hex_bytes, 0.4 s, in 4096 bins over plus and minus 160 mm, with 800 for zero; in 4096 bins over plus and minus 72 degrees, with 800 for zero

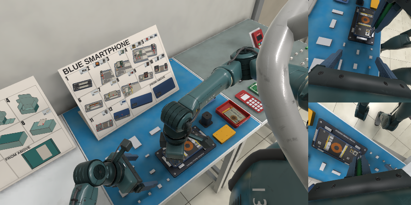R 26 637 333, 0 100 0, -14 0 -99, 12. L -77 658 301, 52 76 37, 58 0 -81, 100. Base. Camera 1525, -5 75 66, 100 7 0

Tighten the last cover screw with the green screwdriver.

7F47F07F57F8802270FFF800800800800800800179800800800
